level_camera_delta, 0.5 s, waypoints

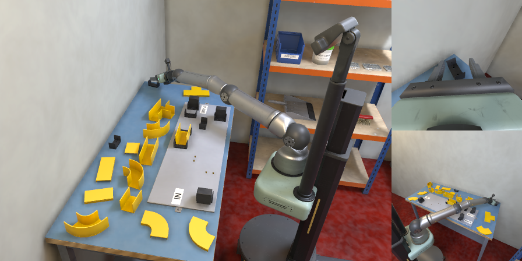R -210 915 1848, -63 39 67, 73 0 68, 59. Base. Camera 980, 2 58 82, 100 -3 0

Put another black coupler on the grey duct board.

R501546501500500500500 B500500500
